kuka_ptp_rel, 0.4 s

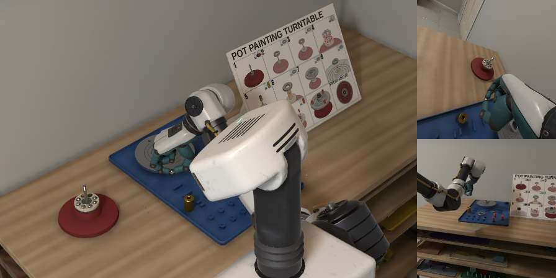R joints 49 20 83 47 -100 -41, 608 -281 851, 0 0 -100, 64 77 0, 1, tips 18 34 106, 18 56 108, 7 44 65, -10 42 58, -21 41 53. Torso joints 245. Base. Camera -365 501 1930, 58 -54 -62, -68 -73 0

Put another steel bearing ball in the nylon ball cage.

PTP_REL {A1 8.49, A2 -12.71, A3 -14.40, A4 -16.04, A5 8.47, A6 3.18}
GRIP(0.0)
